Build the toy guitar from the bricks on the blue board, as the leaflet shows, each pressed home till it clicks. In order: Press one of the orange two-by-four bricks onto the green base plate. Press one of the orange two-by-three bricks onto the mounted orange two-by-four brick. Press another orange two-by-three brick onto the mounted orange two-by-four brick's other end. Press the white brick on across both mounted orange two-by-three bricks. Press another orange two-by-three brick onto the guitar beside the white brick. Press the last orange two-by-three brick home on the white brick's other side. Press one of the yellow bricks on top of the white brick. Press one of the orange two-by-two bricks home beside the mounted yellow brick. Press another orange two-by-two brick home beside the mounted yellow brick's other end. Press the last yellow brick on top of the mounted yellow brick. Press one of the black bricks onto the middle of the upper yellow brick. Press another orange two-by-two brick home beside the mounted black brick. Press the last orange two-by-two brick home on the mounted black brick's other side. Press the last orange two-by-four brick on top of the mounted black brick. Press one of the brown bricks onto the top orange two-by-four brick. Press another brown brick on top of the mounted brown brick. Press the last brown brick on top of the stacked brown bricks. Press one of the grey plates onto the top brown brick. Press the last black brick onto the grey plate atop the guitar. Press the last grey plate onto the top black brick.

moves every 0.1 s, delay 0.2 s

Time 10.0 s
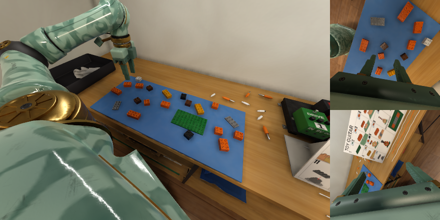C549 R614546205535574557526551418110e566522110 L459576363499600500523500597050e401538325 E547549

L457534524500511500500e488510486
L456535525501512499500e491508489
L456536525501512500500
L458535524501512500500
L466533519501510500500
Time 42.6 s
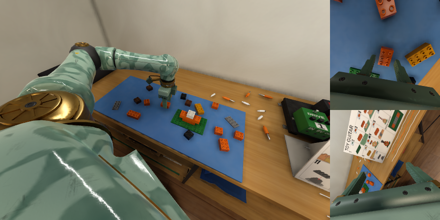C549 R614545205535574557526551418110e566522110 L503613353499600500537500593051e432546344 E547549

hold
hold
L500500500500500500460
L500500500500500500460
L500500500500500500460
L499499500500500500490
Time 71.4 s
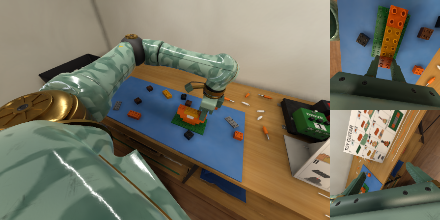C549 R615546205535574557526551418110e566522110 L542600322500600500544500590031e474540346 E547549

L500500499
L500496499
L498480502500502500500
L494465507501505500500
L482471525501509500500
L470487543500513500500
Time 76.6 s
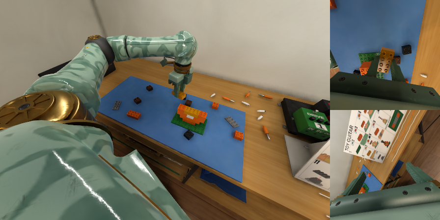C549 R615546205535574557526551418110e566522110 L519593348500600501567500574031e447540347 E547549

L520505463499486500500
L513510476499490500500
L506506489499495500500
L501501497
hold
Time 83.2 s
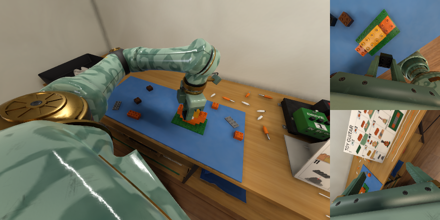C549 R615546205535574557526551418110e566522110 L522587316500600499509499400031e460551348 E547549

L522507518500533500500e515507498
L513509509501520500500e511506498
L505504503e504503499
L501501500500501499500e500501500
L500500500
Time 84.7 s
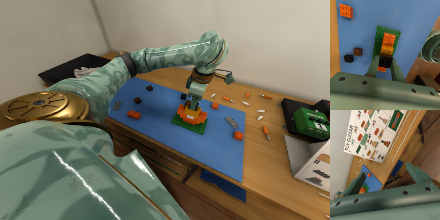C549 R615546205535574557526551418110e566522110 L531589327499600499456499410031e465553347 E547549

L499509500
hold
L499504500
L499502500
L499501500
hold
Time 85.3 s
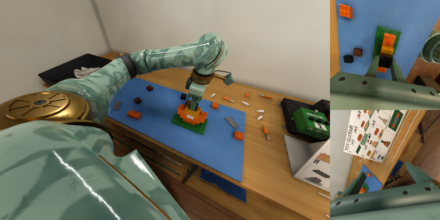C549 R615546205535574557526551418110e566522110 L531590327499600499456499410031e464554347 E547549

hold
L499501500500500500520
hold
hold
hold
L500492500500497500500
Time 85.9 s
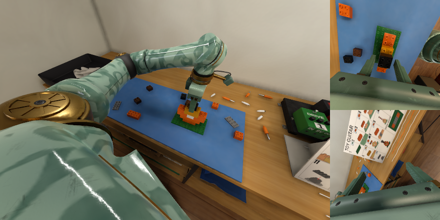C549 R615546205535574557526551418110e566522110 L531590327499600499456499410051e464554347 E547549

L501478501500493500500
L510471506500484500500
L525475514500472500500
L537491521500464500500
L542512525500459500500
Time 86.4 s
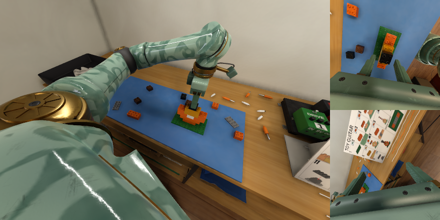C549 R615546205535574557526551418110e566522110 L532583328500600499467499406051e466548347 E547549

L542528526500456500500
L541535525501455499500
L541537524501456499500
L540539523501457499500
L535537520501459499500
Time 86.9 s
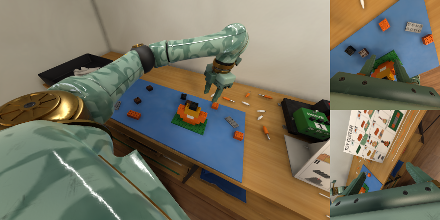C549 R615546205535574557526551418110e566522110 L553589340499600499539499408051e482547344 E547549

L526534515501463499500
L515524510501473499500
L506512504501487499500
hold
hold
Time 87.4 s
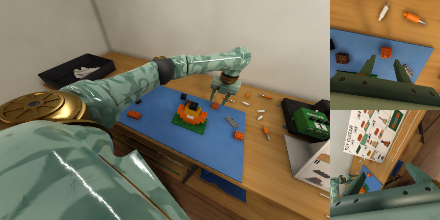C549 R615546205535574557526551418110e566522110 L569606349500600499588500453051e497553335 E547549

L499500500500500500500
hold
L500500500
hold
hold
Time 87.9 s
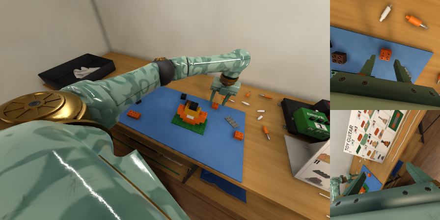C549 R615546205535574557526551418110e566522110 L569607349500600500590499455051e498554335 E547549

L500511500
L500521500
L500520499
L500513499
hold
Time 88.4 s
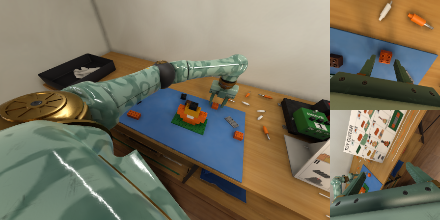C549 R615546205535574557526551418110e566522110 L569613349500600500590500455051e498556334 E547549

L499502500
hold
hold
L500499500500500500460
L500499500500500500460
L500499500500500500460
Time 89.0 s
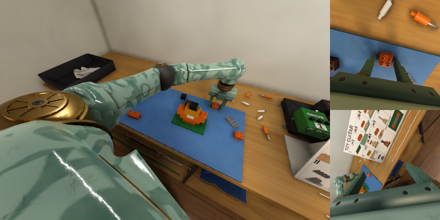C549 R615546205535574557526551418110e566522110 L569615349500600500589499455051e498558334 E547549

hold
L499497499500499500500
L493484499500496500500
L485469499500490500500
L470460497500479500500
L457458496499468500500
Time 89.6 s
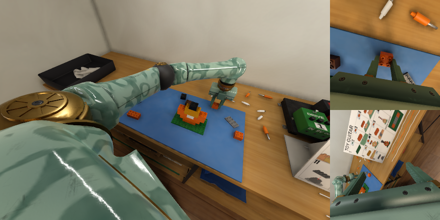C549 R615546205535574557526551418110e566522110 L568613349500600500591500458031e497557335 E547549

L449458495499461501500
L447459493499457501500
L447460490499454501500
L447463485498453501500
L451472473498455501500
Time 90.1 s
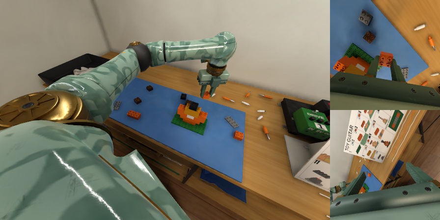C549 R615546205535574557526551418110e566522110 L547592347501600501599498513031e475544346 E547549

L458485463498457501500
L471504465499460502500
L483519474499465501500
L493518486499479501500
L498507495499492500500
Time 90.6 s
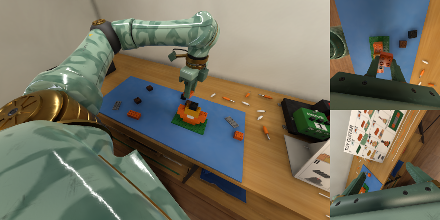C549 R615546205535574558526551418110e566522110 L525581334501600501560499580031e454531348 E547549

hold
hold
L502503497
L505507495
L505508496
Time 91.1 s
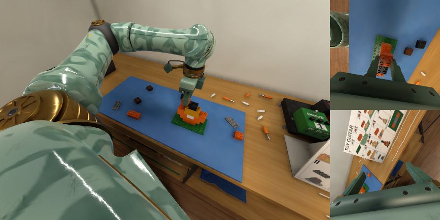C549 R615546205535574557526551418110e566522110 L523586330500600500544500590031e453532348 E547549

L502506499
L501503501
L501502502
L500505501
L500507500
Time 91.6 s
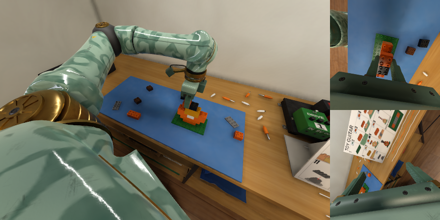C549 R615546205535574557526551418110e566522110 L525589329500600501544499590031e455533348 E547549

L499506500500500500500
hold
L499503500
L499502500
L499501500
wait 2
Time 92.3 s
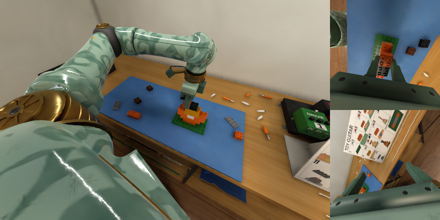C549 R615546205535574557526551418110e566522110 L525590329500600500544500590031e455534348 E547549

L499501500500500500520
hold
hold
hold
L504492498
L511479495
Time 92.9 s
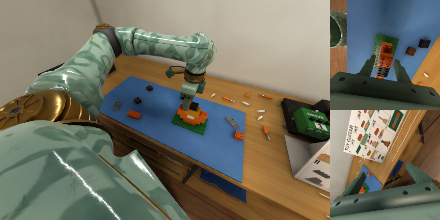C549 R615546205535574557526551418110e566522110 L525590329500600500544500590051e455534348 E547549

L525476490
L543487482500501500500
L555503477
L558516476501501500500
L556524477
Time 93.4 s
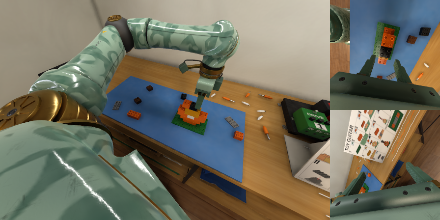C549 R615546205535574557526551418110e566522110 L538583324500600500545500590051e467529347 E547549

L554528477500501499500
L554530477
L554531478500501499500
L547531480500501499500
L537530484
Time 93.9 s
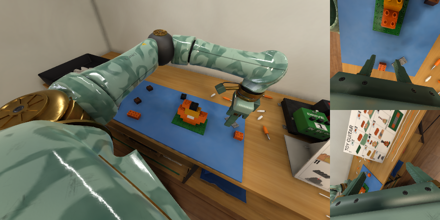C549 R615546205535574557526551418110e566522110 L567596312499600501546500589051e497535337 E547549

L523523490500501498500
L510511496
hold
hold
hold
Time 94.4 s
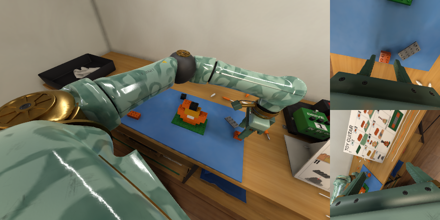C549 R615546205535574557526551418110e566522110 L581607306500600500547500588051e512544325 E547549

L500511500
L500521501
L500521500
L500513500
L499506500
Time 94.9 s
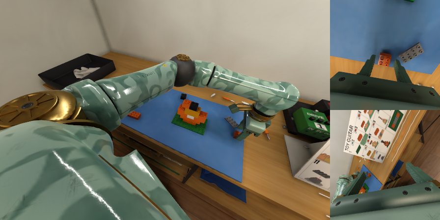C549 R615546205535574557526551418110e566522110 L581613306500600500547500588051e512547325 E547549

hold
hold
hold
L500499500500500500460
L500500500500500500460
L500500499500500500460
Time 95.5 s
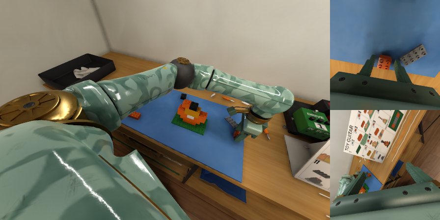C549 R615546205535574557526551418110e566522110 L581615306500600501547499588051e512550325 E547549

L499500499500500500490
L496492501500500500490
L490478504500499500490
L478467508
L463464513500499500500
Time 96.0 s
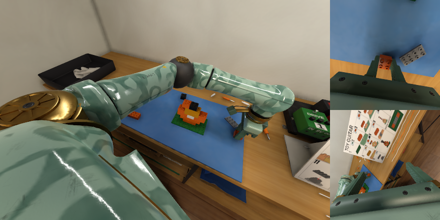C549 R615546205535574557526551418110e566522110 L580613307500600501547499588031e511549325 E547549

L453464518
L448466520499498501500
L448467520
L447467520500499502500
L451474518500499502500
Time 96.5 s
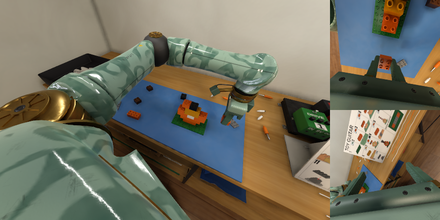C549 R615546205535574558526551418110e566522110 L559595315501600500545499590031e494537339 E547549

L459485515
L472494510500499501500
L487498505
hold
hold
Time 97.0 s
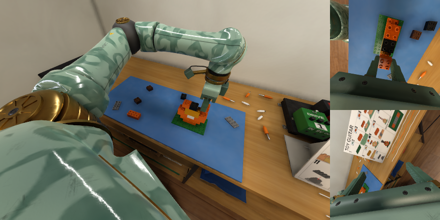C549 R615546205535574557526551418110e566522110 L539586322500600500543499590031e472530346 E547549

hold
L496503502
L494507504499500500500
L495508503
L497506501
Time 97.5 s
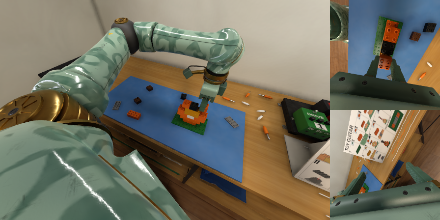C549 R615546205535574557526551418110e566522110 L538587323500600500543500590031e470530346 E547549

L498503499
L498503498
L499506499
L500507500
hold
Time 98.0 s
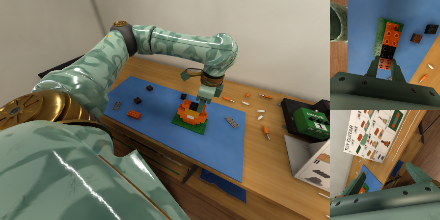C549 R615546205535574557526551418110e566522110 L537589323500600500543500590031e469532347 E547549

hold
L500503500
L500502500
hold
hold
L500502500500500500520
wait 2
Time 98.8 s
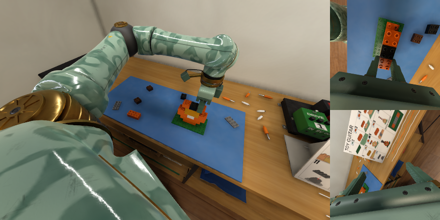C549 R615546205535574557526551418110e566522110 L537590324500600500543500590031e469533347 E547549

hold
L494491501
L486478505
L470474513500499500500
L453483521500499500500
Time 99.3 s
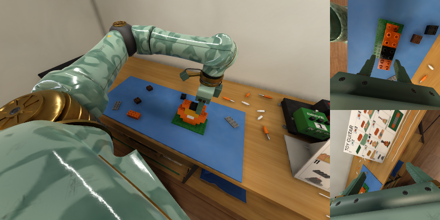C549 R615546205535574557526551418110e566522110 L536588324500600500543500590051e468532347 E547549

L440494526500499500500
L435501526500499500500
L435507521
L435514515501499501500
L435521508501498501500
